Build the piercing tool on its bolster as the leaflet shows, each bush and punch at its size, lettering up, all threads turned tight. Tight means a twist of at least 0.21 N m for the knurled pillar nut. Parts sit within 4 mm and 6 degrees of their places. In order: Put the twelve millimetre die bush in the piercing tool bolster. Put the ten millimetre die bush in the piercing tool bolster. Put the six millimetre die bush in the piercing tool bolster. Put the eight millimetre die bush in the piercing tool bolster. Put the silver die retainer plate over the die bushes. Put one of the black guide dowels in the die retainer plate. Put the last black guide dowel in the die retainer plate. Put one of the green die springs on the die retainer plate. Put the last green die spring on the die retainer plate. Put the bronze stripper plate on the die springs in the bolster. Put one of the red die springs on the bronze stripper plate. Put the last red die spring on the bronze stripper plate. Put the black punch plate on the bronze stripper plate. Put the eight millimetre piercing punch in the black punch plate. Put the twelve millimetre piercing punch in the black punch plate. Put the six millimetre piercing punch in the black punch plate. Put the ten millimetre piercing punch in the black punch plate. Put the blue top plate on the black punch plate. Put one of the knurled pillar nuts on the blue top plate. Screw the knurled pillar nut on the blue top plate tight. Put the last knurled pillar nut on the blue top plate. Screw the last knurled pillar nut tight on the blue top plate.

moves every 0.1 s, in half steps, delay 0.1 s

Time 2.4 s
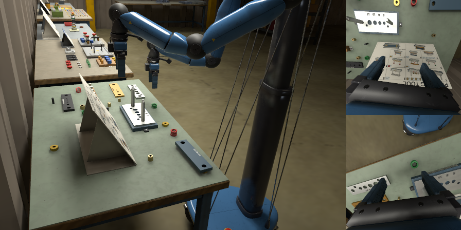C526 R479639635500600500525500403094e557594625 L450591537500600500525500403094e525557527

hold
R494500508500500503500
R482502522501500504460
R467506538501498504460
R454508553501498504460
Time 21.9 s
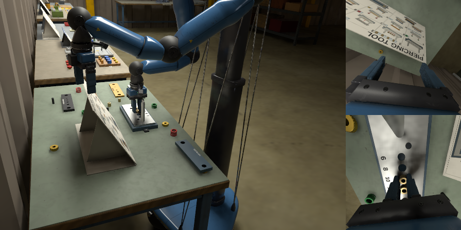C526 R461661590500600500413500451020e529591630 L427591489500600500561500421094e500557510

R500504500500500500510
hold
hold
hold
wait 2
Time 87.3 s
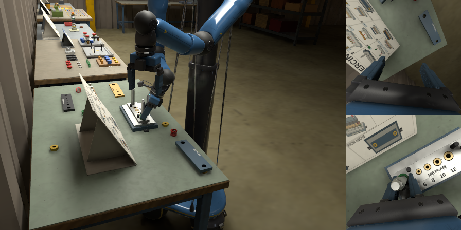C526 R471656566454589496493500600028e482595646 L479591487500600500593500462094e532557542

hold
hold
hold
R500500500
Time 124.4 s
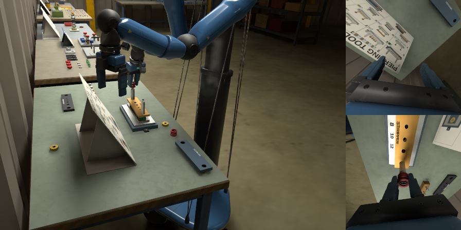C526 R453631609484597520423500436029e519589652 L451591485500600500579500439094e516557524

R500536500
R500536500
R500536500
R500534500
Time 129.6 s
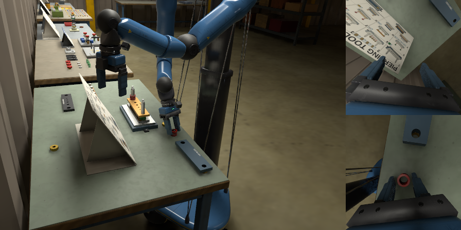C526 R510666548524594476429500430045e494595640 L451591485500600500579500439094e516557524

R500500500499502499460
R500500500499502499460
R500498500500500500460
hold
hold
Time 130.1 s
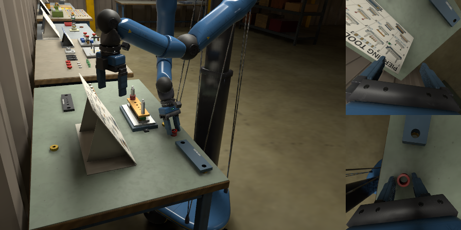C526 R510666548524594475428500430044e494595641 L451591485500600500579500439094e516557524

R500500500500500500469
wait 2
R500498500
R499486501
R494468503
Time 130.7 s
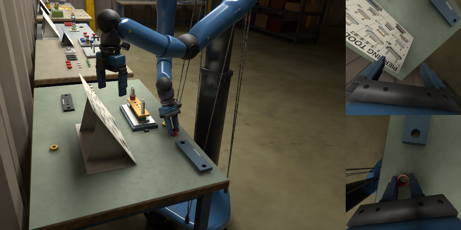C526 R510666548524594475428500430030e494595641 L451591485500600500579500439094e516557524

R487450509
R480436513
R469426520
R461420525503500500500
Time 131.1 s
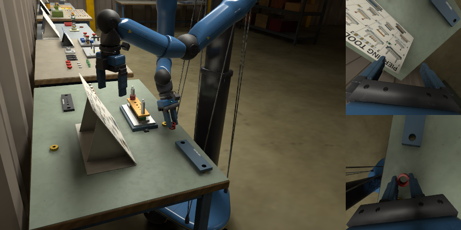C526 R507655549524594475428500430030e494594644 L451591484500600500579500439094e516557524

R453422529
R445426529
R438432530
R434438531
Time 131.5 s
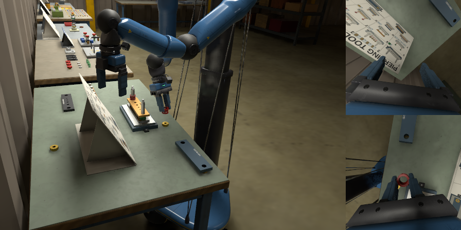C526 R497638556524594476428501430030e498593647 L451591485500600500579500439094e516557524

R429450532
R429464530
R435480524
R444494519499500501500
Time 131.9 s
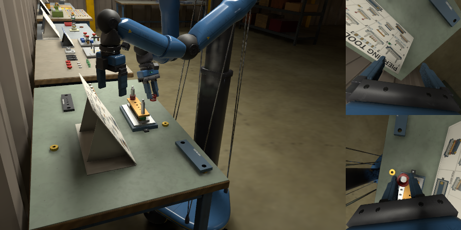C526 R482627563525594476428501430030e503594645 L451591485500600500579500439094e516557524

R457506515
R470510511
R484506506
hold
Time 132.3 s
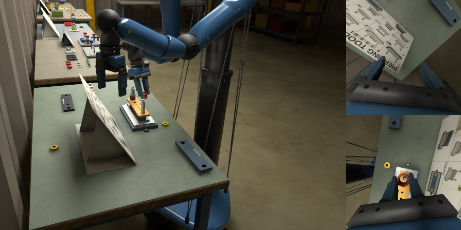C526 R472627566524594475428500430030e505594642 L451591485500600500579500439094e516557524

hold
hold
R500504500
R499508499
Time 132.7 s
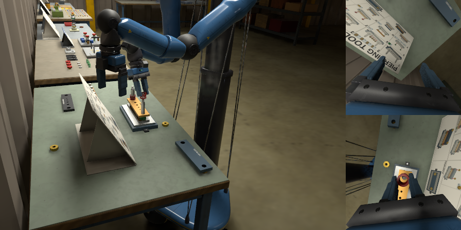C526 R471627566524594475428500430030e505594641 L451591485500600500579500439094e516557524

R500508500
R500508500
R500508500
R500510500
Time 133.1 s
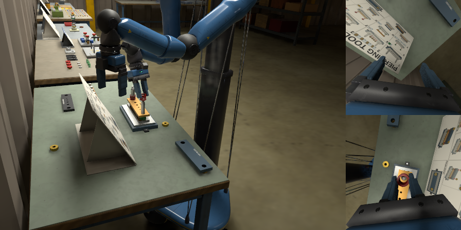C526 R471630566524594475428500430030e505594642 L451591485500600500579500439094e516557524

R501520501
R501530501
R500534500
R500536500
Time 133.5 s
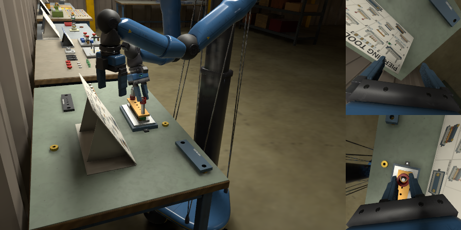C526 R471635566524594475428500430030e506594642 L451591485500600500579500439094e516557524

R500536500
R501534501
R501534501
R500534500
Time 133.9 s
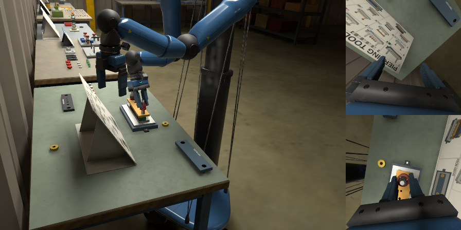C526 R471643566524594475428500430030e506593643 L451591485500600500579500439094e516557524

R500524500
R500512500
R501508501
R500506500
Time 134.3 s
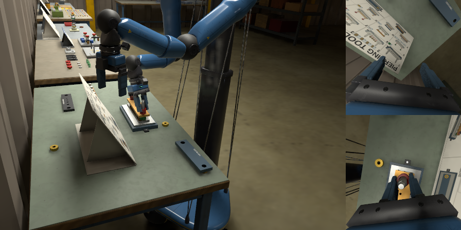C526 R471648566524594475428500430030e507593644 L451591485500600500579500439094e516557524

hold
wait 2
R500502500500500500510
hold
hold
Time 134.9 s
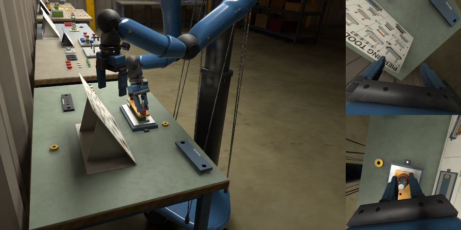C526 R471648566524594475428500430030e507593644 L451591485500600500579500439094e516557524

R500502500
R500496500
R500480500
R499466501
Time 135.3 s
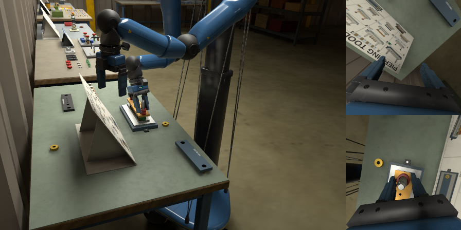C526 R471648566524594475428500430040e507593644 L451591485500600500579500439094e516557524

R495468507504502502500
R485474516506504503500
R462478535508506503500
R435482554513508505500
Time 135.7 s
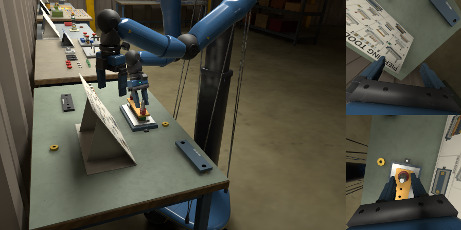C526 R470641568522595477427500431040e507593643 L451591485500600500579500439094e516557524

R421488559514508506500
R415496562514508506500
R411502560511508506500
R407504558511508506540
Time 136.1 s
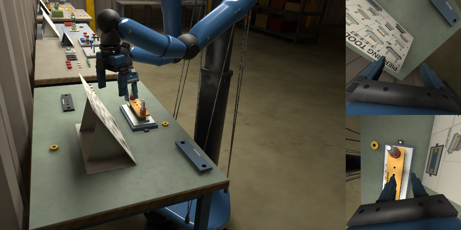C526 R453639580518597484423503436040e506594637 L451591485500600500579500439094e516557524

R407506556512508508540
R407508556512508508540
R406510554512508508540
R405512550511508506532
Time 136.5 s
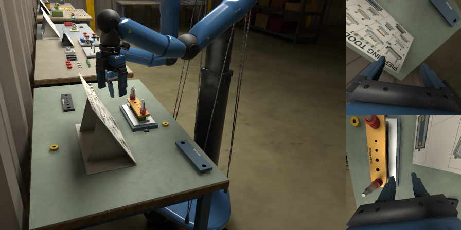C526 R433640593513599491419505441050e498595629 L451591485500600500579500439094e516557524

R405514547511508506500
R405514547511508509500
R403516546511508509500
R402518544510506507500
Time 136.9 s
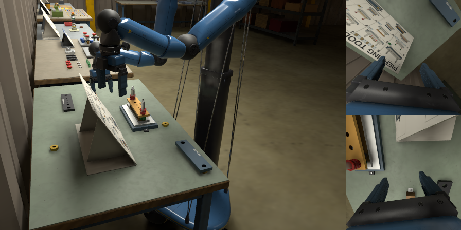C526 R412643603508600498415505447082e484595625 L451591485500600500579500439094e516557524

R401518543510506507500
R401520540511508509500
R402522538511508509500
R404524537509508510500
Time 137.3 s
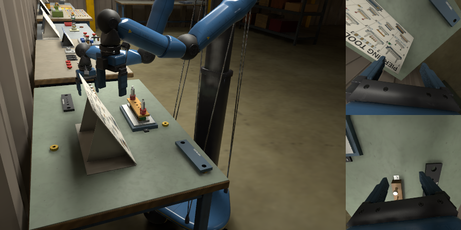C526 R391647613503600505412505452082e468592623 L451591485500600500579500439094e516557524

R405526533509508510500
R411526530509508510500
R425524525508508509500
R438522521507506507500
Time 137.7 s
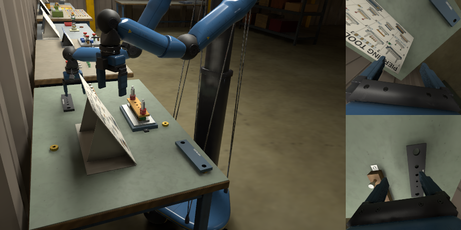C526 R370653620497599512409502458082e451584623 L451591485500600500579500439094e516557524

R454518515505504506500
R468514510504502504500
R484508504
hold
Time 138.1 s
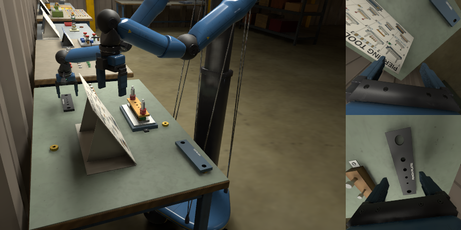C526 R360658624494599516408501462082e439577622 L451591485500600500579500439094e516557524

hold
hold
R499520501499502501487
R496540501
